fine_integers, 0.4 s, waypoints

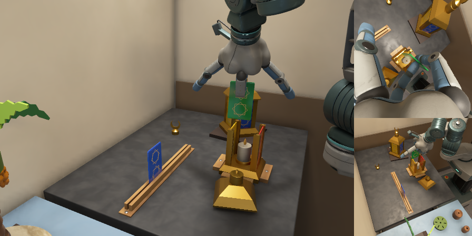R 483 -32 220, 9 -48 -87, -98 -18 0, 160, tips 0 -113 147, 19 0 158, 0 112 147, 8 0 142. Base. Camera 332 645 414, 41 -84 -36, -90 -44 1
48251,-3239,22000,21188,-17736,5516,16040,0,-11284,14673,1931,0,15834,0,11246,14704,771,0,14181,0,0,0

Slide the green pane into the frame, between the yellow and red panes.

46099,-6517,21364,19256,-19300,5124,16040,0,-11281,14676,783,0,15263,0,11240,14709,1014,0,13968,-13,0,5
